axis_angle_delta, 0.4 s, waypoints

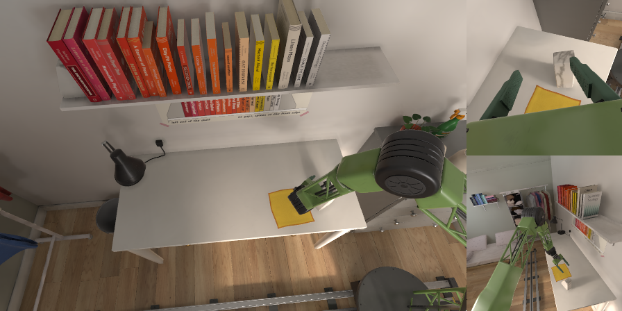R 780 -53 975, -14 -77 -62, -98 20 -3, 92. Base. Camera 804 570 2093, 31 -39 -87, -79 -61 -2

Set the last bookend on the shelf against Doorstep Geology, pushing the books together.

position: 0.0 0.1 0.0; rotation: -0.85 0.14 0.50 0.1
base: 0.5 0.4 -4.0
